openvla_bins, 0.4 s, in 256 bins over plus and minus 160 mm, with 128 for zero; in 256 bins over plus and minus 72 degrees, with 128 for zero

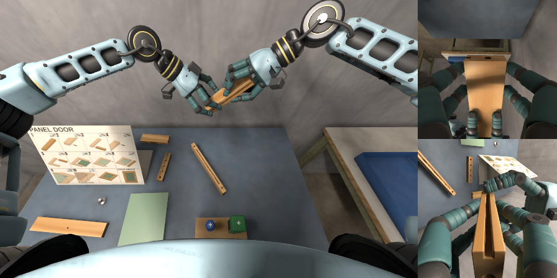R 62 -135 423, -71 40 57, -70 -41 -59, 13, tips 19 -14 130, 19 15 131, -19 15 131, -19 -14 131. L 13 -114 457, 71 41 57, 1 -81 58, 48, tips 19 30 130, 19 -35 131, -19 -34 131, -19 30 131. Base. Head 0 55. Camera 722, 0 -57 -82

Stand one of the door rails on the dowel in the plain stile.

128 129 128 128 127 127 0 128 128 128 128 128 128 128 128 128 128 128 128 117 123 119 128 128 129 157 128 136 129 128 123 128 128 123 128 128 136 128 128 128 128 128 128
